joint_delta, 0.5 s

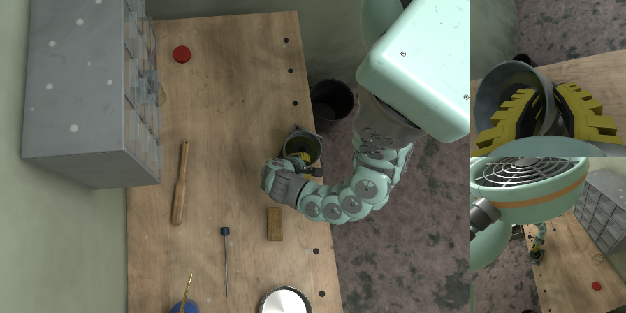R joints 79 -9 -23 23 -79 -30 -26, 235 -38 936, -59 28 -76, 66 71 -25, 16. Torso joints 871. Camera 565 -49 1980, -20 -16 -97, -64 77 1

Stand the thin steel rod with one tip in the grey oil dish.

R353499427542412482437530
